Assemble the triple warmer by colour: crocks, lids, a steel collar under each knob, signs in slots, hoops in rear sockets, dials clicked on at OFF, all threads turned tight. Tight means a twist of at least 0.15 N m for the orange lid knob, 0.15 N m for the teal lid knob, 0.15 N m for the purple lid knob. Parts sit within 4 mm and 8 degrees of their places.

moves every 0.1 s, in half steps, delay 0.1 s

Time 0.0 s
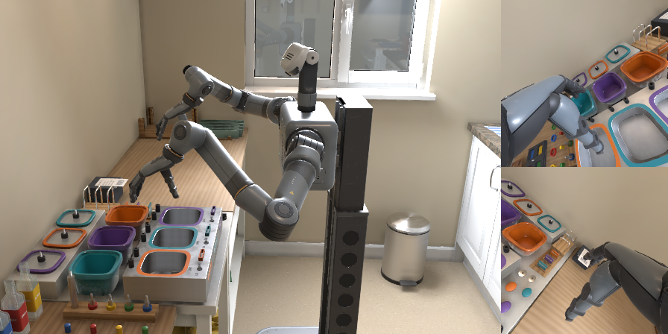C521 R432651723499600500400499498096t517487622i529606624m506607625r482607621e495637798 L432659608501600500600499502096t517513622i529394624m506393625r482393621e521657564

hold
R500496500 L500496500
R500484500e500486500 L500484500e500486500
R500470500e500470500 L500470500e500470500
R502458500e500458500 L502458500e500460500
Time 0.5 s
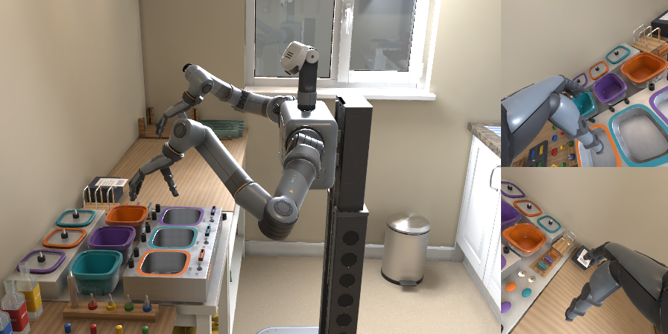C521 R432647723499600500400499498096t517487622i529606624m506607625r482607621e495634798 L432656608501600500600499502096t517513622i529394624m506393625r482393621e521654564

R502450500e498456500 L502450500e496456499
R500452500e498458498 L500452500e496456499
R500460500e500460500 L500458500e500460500
R500464500e500460500 L500462500e502460500
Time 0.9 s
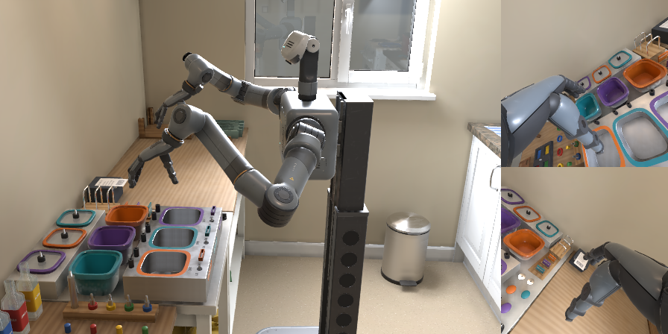C521 R432637723499600500400499498096t517487622i529606624m506607625r482607621e495624797 L432646608501600500600499502096t517513622i529394624m506393625r482393621e520645564

R500458500e500458500 L500458500e500458500
R500458500e500458500 L500458500e500458500
R502458500e500458500 L502458500e500458500
R502460500e500460500 L500460500e500460500
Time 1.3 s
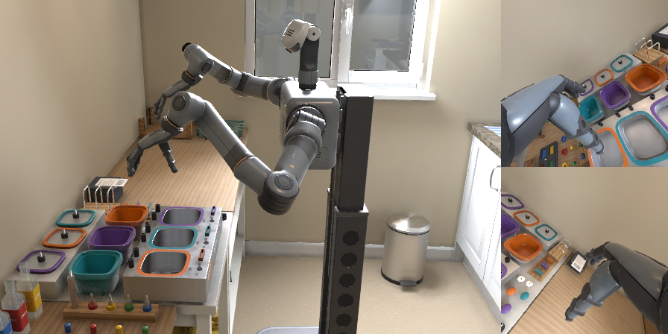C521 R432628723499600500400499498096t517487622i529606624m506607625r482607621e495615797 L432636608501600500600499502096t517513622i529394624m506393625r482393621e520635564

R500460500e500460500 L500462500e500462500
R500462500e500462500 L500464500e500462500
R500468500e502466500 L500468500e502466500
R500478500e504472503 L500478500e506470501
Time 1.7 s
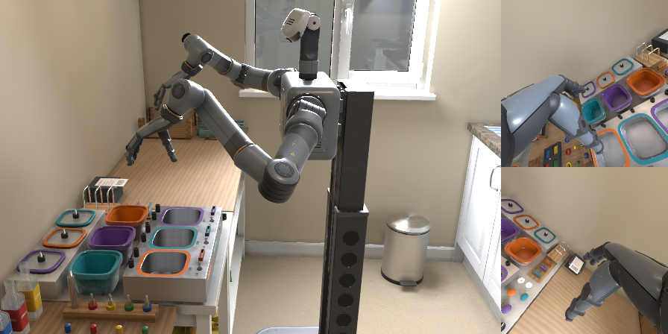C521 R432619723499600500400499498096t517487622i529606624m506607625r482607621e495607797 L432628608501600500600499502096t517513622i529394624m506393625r482393621e521627564

hold
hold
hold
hold
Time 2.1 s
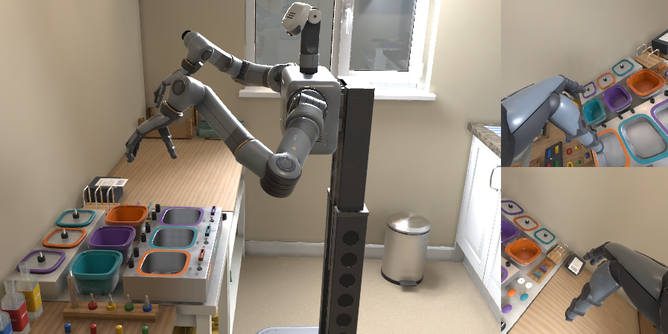C521 R432619723499600500400499498096t517487622i529606623m506607625r482607621e495605798 L432628608501600500600499502096t517513622i529394623m506393625r482393621e521626565

hold
B500500499
L502498500 B499500494
B499500486
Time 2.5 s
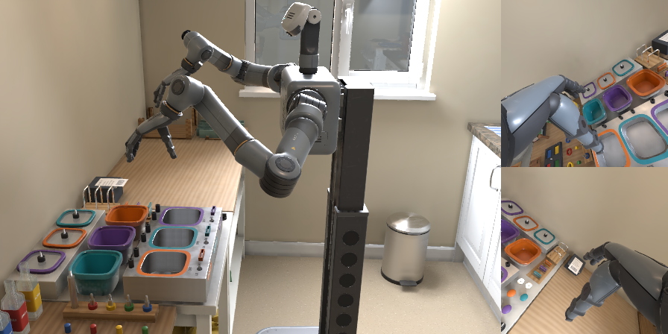C521 R433619724499600500400499498096t517487622i529606624m506607625r482607621e496605798 L432628609501600500600499501096t517513622i529394623m506393625r482393621e521626565

B498500476
R501500504 L499498504 B497500467
B496500459
L501498504 B496500452
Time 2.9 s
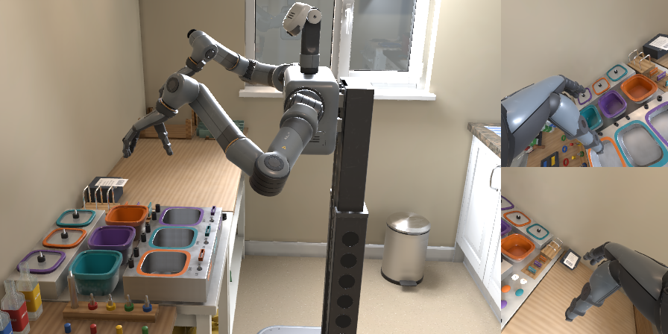C521 R437619735499600500400499507096t517487622i529606623m506607625r482607621e507605803 L426628620501600500600499493096t517513622i529394623m506393625r482393621e511625569

B495500445
B495500439
L500500502 B494500434
R502500502 B494500429
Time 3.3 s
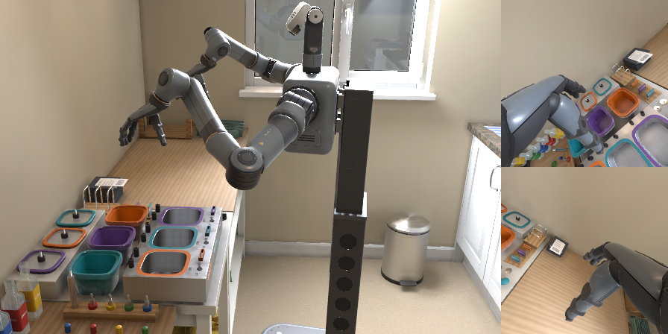C521 R451619756499600500403499525096t517487622i529606623m506607625r482607621e531605811 L419628645501600500597499475096t517513622i529394623m506393625r482393621e493625580

B493501424
B493501421
B493501418
B493501417
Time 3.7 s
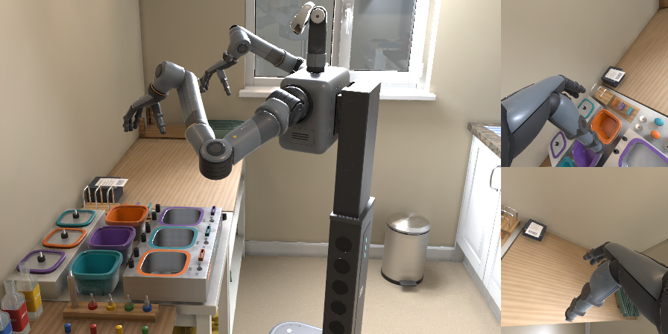C521 R474619781499600500412499547096t517487622i529606623m506607625r482607621e565605815 L417628680500600499588499453096t517513622i529394623m506393625r482393621e473625599

B492501417
B492501418
B493501419
B493501422
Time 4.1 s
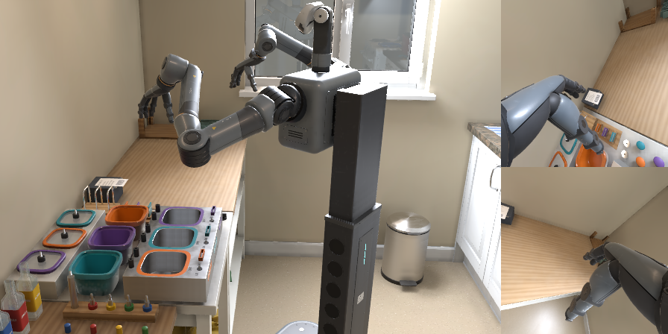C521 R507619801500600501428499569096t517487622i529606623m506607625r482607621e600605810 L425628720500600499572499431096t517513622i529394623m506393625r482393621e458625623

B493501425
B494501430
B495501435
B495501441
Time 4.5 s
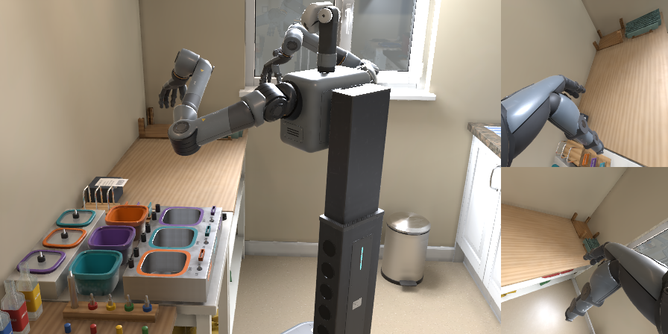C521 R535619810500600501444499583096t517487622i529606623m506607625r482607621e629605798 L438628747500600499556499417096t517513622i529394623m506393625r482393621e450625646

B495501448
B496501455
R498498498 L499498496 B497500463
B498500471
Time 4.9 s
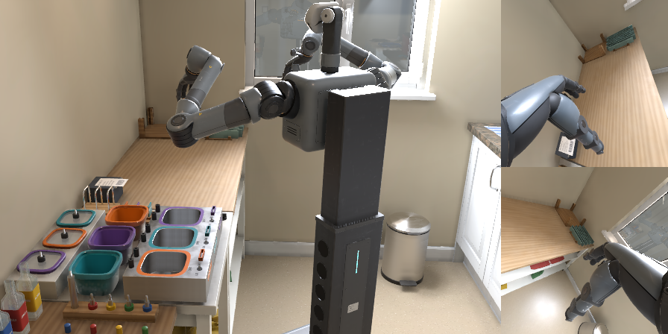C521 R551619812500600501454499589096t517487622i529606623m506607625r482607621e646605788 L447627761500600499546499411096t517513622i529394623m506393625r482393621e447625662

R496500499 B498500479
B499500488
R496500499 L498500498 B498500495
L498500498 B492500500
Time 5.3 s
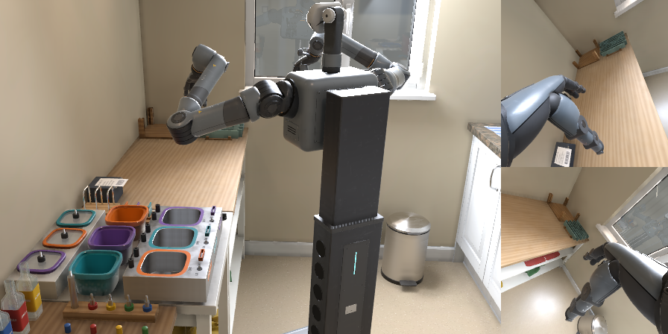C521 R557619812500600501458499591096t517487622i529606623m506607625r482607621e650605784 L451627766500600499542499409096t517513622i529394623m506393625r482393621e447625667

B481500500
B468500501
B456500501
B448500502
